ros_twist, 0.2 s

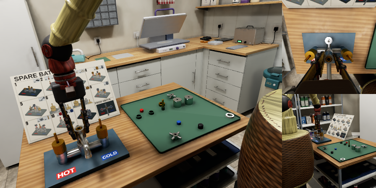R 546 461 125, -6 0 -100, -4 -100 0, 34. Base. Camera -20 533 486, 78 -46 -42, -54 -84 -7

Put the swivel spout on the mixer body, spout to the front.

twist: {linear: {x: -0.003, y: -0.001, z: -0.016}, angular: {x: 0.00, y: 0.00, z: 0.00}}
gripper: {position: 0.021}
cmd_vel: {linear: {x: 0.000, y: 0.000}, angular: {z: 0.00}}
